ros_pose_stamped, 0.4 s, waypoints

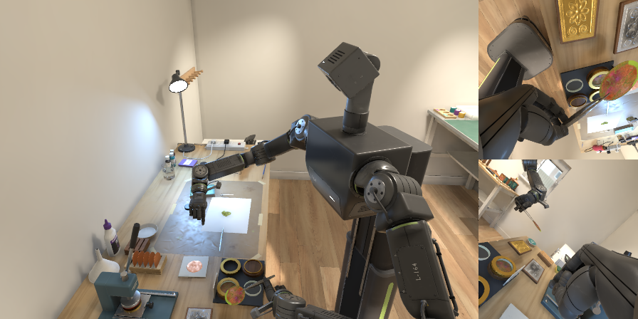R 487 -229 954, 8 42 -91, 18 89 42, 0, tips 18 37 68, 15 39 104, 5 37 62, -8 34 56, -19 32 50. L 338 95 950, 9 -100 1, 28 3 96, 0, tips 12 -33 104, 20 -46 105, 5 -46 105, -8 -36 47, -18 -36 43. Base. Camera 549 702 1693, -20 -87 -46, -97 24 -3
right_pose: {position: {x: 0.4868, y: -0.2295, z: 0.9542}, orientation: {x: 0.097, y: 0.971, z: 0.216, w: 0.021}}
right_gripper: {position: 0.0000}
right_thumb: {thumb_x: 0.0176, thumb_y: 0.0372, thumb_z: 0.0675}
right_index: {index_x: 0.0146, index_y: 0.0393, index_z: 0.1043}
right_middle: {middle_x: 0.0049, middle_y: 0.0366, middle_z: 0.0624}
right_ring: {ring_x: -0.0085, ring_y: 0.0337, ring_z: 0.0558}
right_little: {little_x: -0.0186, little_y: 0.0323, little_z: 0.0501}
left_pose: {position: {x: 0.3380, y: 0.0954, z: 0.9499}, orientation: {x: 0.693, y: 0.131, z: -0.069, w: 0.706}}
left_gripper: {position: 0.0003}
left_thumb: {thumb_x: 0.0117, thumb_y: -0.0331, thumb_z: 0.1041}
left_index: {index_x: 0.0198, index_y: -0.0459, index_z: 0.1050}
left_middle: {middle_x: 0.0053, middle_y: -0.0461, middle_z: 0.1045}
left_ring: {ring_x: -0.0081, ring_y: -0.0357, ring_z: 0.0469}
left_little: {little_x: -0.0185, little_y: -0.0355, little_z: 0.0426}
base: {forward: 0.0000, left: 0.0000, turn_left: 0.000}

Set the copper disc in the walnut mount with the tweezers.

right_pose: {position: {x: 0.4871, y: -0.2297, z: 0.9540}, orientation: {x: 0.097, y: 0.971, z: 0.217, w: 0.021}}
right_thumb: {thumb_x: 0.0179, thumb_y: 0.0366, thumb_z: 0.0677}
right_index: {index_x: 0.0143, index_y: 0.0401, index_z: 0.1049}
right_middle: {middle_x: 0.0049, middle_y: 0.0368, middle_z: 0.0628}
right_ring: {ring_x: -0.0084, ring_y: 0.0337, ring_z: 0.0557}
right_little: {little_x: -0.0182, little_y: 0.0323, little_z: 0.0501}
left_pose: {position: {x: 0.2861, y: -0.0431, z: 0.9111}, orientation: {x: 0.705, y: -0.045, z: -0.239, w: 0.666}}
left_gripper: {position: 0.0000}
left_thumb: {thumb_x: 0.0147, thumb_y: -0.0451, thumb_z: 0.1001}
left_index: {index_x: 0.0184, index_y: -0.0391, index_z: 0.1022}
left_middle: {middle_x: 0.0047, middle_y: -0.0415, middle_z: 0.1028}
left_ring: {ring_x: -0.0081, ring_y: -0.0358, ring_z: 0.0468}
left_little: {little_x: -0.0183, little_y: -0.0355, little_z: 0.0426}
